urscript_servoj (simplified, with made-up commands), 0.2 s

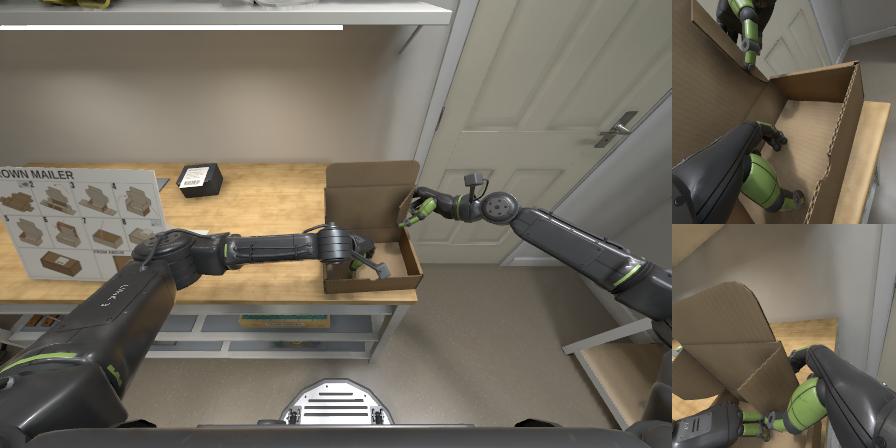R joints 54 62 -64 99 108 -30 27, 519 -165 998, -8 81 -58, 100 10 0, 56, tips 17 9 125, 24 80 125, 6 80 125, -10 40 67, -21 39 60. L joints 64 17 -88 103 34 -67 57, 438 -70 877, 0 -1 -100, -82 57 -1, 70, tips 16 -5 124, 24 -92 126, 6 -87 125, -10 -40 66, -21 -39 60. Torso joints 455. Base. Head 0 48. Camera 98 -1 1423, 67 0 -74, 0 -100 0
right: servoj([0.9401, 1.0736, -1.1108, 1.7281, 1.8816, -0.5246, 0.4696])
right: rq_move(106)
right: set_thumb([0.017, 0.009, 0.125])
right: set_index([0.024, 0.080, 0.125])
right: set_middle([0.006, 0.080, 0.125])
right: set_ring([-0.010, 0.040, 0.067])
right: set_little([-0.021, 0.039, 0.060])
left: servoj([1.1244, 0.3030, -1.5397, 1.8010, 0.5988, -1.1713, 1.0023])
left: rq_move(70)
left: set_thumb([0.016, -0.005, 0.124])
left: set_index([0.024, -0.092, 0.126])
left: set_middle([0.006, -0.087, 0.125])
left: set_ring([-0.010, -0.040, 0.066])
left: set_little([-0.021, -0.039, 0.060])
set_torso([0.455])
set_base([0.000, 0.000, 0.0000])
set_head([-0.0015, 0.8369])

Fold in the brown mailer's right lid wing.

right: servoj([0.9419, 1.0710, -1.1117, 1.7247, 1.8803, -0.5248, 0.4717])
right: rq_move(115)
right: set_thumb([0.017, 0.008, 0.125])
right: set_index([0.024, 0.075, 0.125])
right: set_middle([0.006, 0.075, 0.125])
left: servoj([1.1112, 0.2988, -1.5532, 1.7739, 0.6148, -1.1606, 0.9902])
left: rq_move(72)
left: set_thumb([0.015, -0.007, 0.124])
left: set_index([0.024, -0.090, 0.126])
left: set_middle([0.007, -0.093, 0.128])
left: set_little([-0.021, -0.039, 0.059])
set_base([0.000, 0.000, 0.0002])
